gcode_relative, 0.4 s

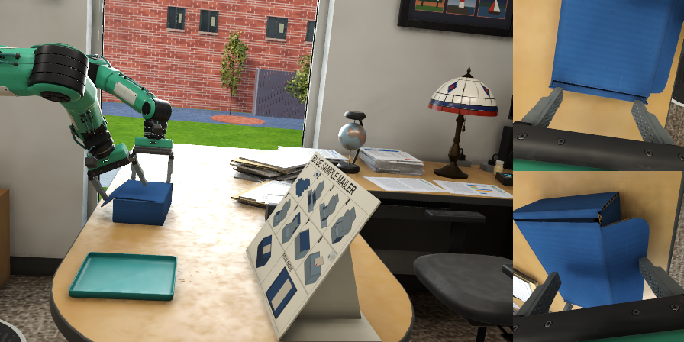R 553 -19 77, 44 22 -87, -90 11 -43, 109. L 627 120 75, -3 -25 -97, -99 12 0, 96. Base. Camera 628 -1559 502, 19 96 -22, 98 -17 9

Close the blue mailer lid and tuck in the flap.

T1 G91 G1 X-16.7 Y2.7 Z-4.3 A0.1 B4.0 C0.1 S109.5
T2 G91 G1 X0.7 Y0.1 Z-0.6 A-0.2 B-0.1 C-0.2 S95.7
